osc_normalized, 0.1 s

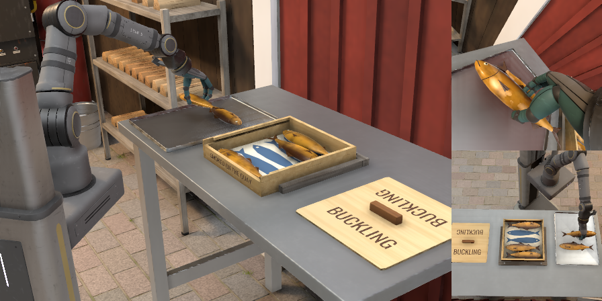R 530 -191 936, 0 0 -100, 77 -64 0, 43, tips 13 10 104, 18 66 105, 3 67 105. Base. Camera -1083 -807 1525, 87 29 -41, 29 -96 -5

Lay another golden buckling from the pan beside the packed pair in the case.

[-0.096, -0.115, 0.011, -0.011, -0.017, -0.012, 0.29, 0.000, 0.000, 0.000, 0.000, 0.000, 0.000, 0.000, 0.000, 0.000, 0.000, 0.000, 0.000]
